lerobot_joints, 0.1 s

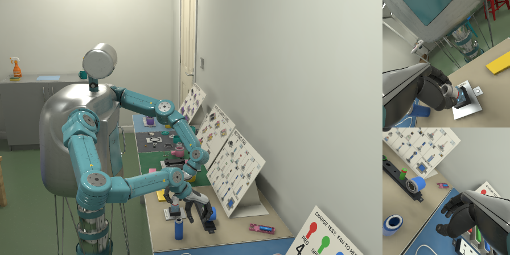R joints 48 66 -59 112 49 -52 34, 482 -301 133, 0 0 -100, 97 26 0, 28, tips 16 25 124, 24 68 125, 6 68 125. L joints 88 -13 -128 47 -29 71 63, 390 -69 80, 0 0 -100, 91 41 0, 29, tips 15 -24 124, 24 -68 126, 6 -68 125. Torso joints 362. Base. Camera 440 -1494 920, 1 94 -34, 100 0 2
{"right_j1.pos": 47.6, "right_j2.pos": 65.8, "right_j3.pos": -58.5, "right_j4.pos": 111.6, "right_j5.pos": 48.9, "right_j6.pos": -52.4, "right_j7.pos": 34.0, "right_grip.pos": 29, "right_thumb_x.pos": 15.5, "right_thumb_y.pos": 25.4, "right_thumb_z.pos": 124.0, "right_index_x.pos": 24.0, "right_index_y.pos": 68.5, "right_index_z.pos": 125.3, "right_middle_x.pos": 6.3, "right_middle_y.pos": 68.2, "right_middle_z.pos": 125.0, "left_j1.pos": 88.1, "left_j2.pos": -13.3, "left_j3.pos": -128.5, "left_j4.pos": 47.0, "left_j5.pos": -28.9, "left_j6.pos": 71.1, "left_j7.pos": 63.3, "left_grip.pos": 30, "left_thumb_x.pos": 15.1, "left_thumb_y.pos": -23.9, "left_thumb_z.pos": 124.4, "left_index_x.pos": 24.1, "left_index_y.pos": -67.8, "left_index_z.pos": 125.7, "left_middle_x.pos": 6.4, "left_middle_y.pos": -67.8, "left_middle_z.pos": 124.8, "t1.pos": 361.7, "forward.pos": 0.0, "left.pos": 0.0, "turn_left.pos": 0.0}

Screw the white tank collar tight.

{"right_j1.pos": 47.5, "right_j2.pos": 65.7, "right_j3.pos": -58.6, "right_j4.pos": 111.4, "right_j5.pos": 48.7, "right_j6.pos": -52.3, "right_j7.pos": 34.0, "right_grip.pos": 30, "right_thumb_x.pos": 15.5, "right_thumb_y.pos": 24.8, "right_thumb_z.pos": 124.0, "right_index_x.pos": 24.0, "right_index_y.pos": 68.8, "right_index_z.pos": 125.2, "right_middle_x.pos": 6.3, "right_middle_y.pos": 68.1, "right_middle_z.pos": 125.0, "left_j1.pos": 88.2, "left_j2.pos": -10.0, "left_j3.pos": -126.0, "left_j4.pos": 51.9, "left_j5.pos": -30.8, "left_j6.pos": 66.0, "left_j7.pos": 69.5, "left_grip.pos": 33, "left_thumb_x.pos": 15.1, "left_thumb_y.pos": -21.9, "left_thumb_z.pos": 124.4, "left_index_x.pos": 24.1, "left_index_y.pos": -69.8, "left_index_z.pos": 125.7, "left_middle_x.pos": 6.1, "left_middle_y.pos": -69.0, "left_middle_z.pos": 124.8, "t1.pos": 363.0, "forward.pos": 0.0, "left.pos": 0.0, "turn_left.pos": 0.0}
